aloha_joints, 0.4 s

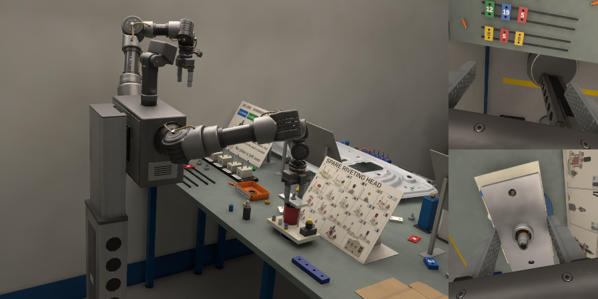R joints 115 39 -125 98 -69 17 -127, 541 -339 145, 0 0 -100, 100 7 0, 58. L joints -7 147 25 102 -84 57 122, 389 419 461, 0 0 -100, 0 -100 0, 110. Torso joints 747. Base. Camera -649 -1840 961, 47 82 -32, 88 -47 7
[-0.126, 2.561, 0.434, 1.777, -1.462, 0.989, 2.138, 1.00, 2.011, 0.679, -2.181, 1.716, -1.204, 0.289, -2.222, 0.53, 0.747, 0.000, 0.000, 0.000]

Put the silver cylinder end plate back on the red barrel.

[-0.126, 2.561, 0.434, 1.778, -1.462, 0.989, 2.138, 1.00, 2.004, 0.679, -2.182, 1.714, -1.200, 0.284, -2.223, 0.48, 0.747, 0.000, 0.000, 0.000]
